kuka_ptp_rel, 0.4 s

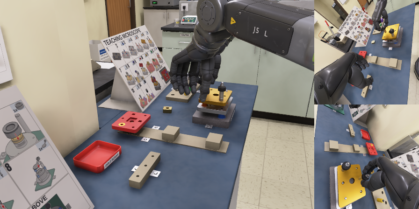R joints 104 32 -94 110 78 -56 35, 460 -2 128, 0 0 -100, 66 75 0, 22, tips 15 27 125, 24 64 126, 6 65 125, -10 40 66, -21 39 60. L joints 139 77 -119 114 111 -63 -11, 419 299 202, 0 0 -100, -71 71 0, 36, tips 15 -21 124, 21 -72 125, 4 -72 125, -12 -73 122, -27 -75 109. Torso joints 256. Base. Camera 264 906 439, 36 -84 -40, -92 -38 -2

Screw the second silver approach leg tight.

R: PTP_REL {A1 0.02, A2 0.05, A3 -0.01, A4 0.13, A5 -0.16, A6 -0.10, A7 0.38}
R: GRIP(3.4)
R: SET_thumb({thumb_x 2.6, thumb_y 25.8, thumb_z -8.9})
R: SET_index({index_x -1.7, index_y -9.9, index_z -3.9})
R: SET_middle({middle_x -1.0, middle_y -9.3, middle_z -4.6})
R: SET_ring({ring_x 0.0, ring_y 0.0, ring_z -3.1})
R: SET_little({little_x 0.8, little_y 0.0, little_z -3.1})
L: PTP_REL {A1 0.02, A2 -0.03, A3 0.01, A4 0.06, A5 -0.03, A6 0.00, A7 0.09}
L: GRIP(35.8)
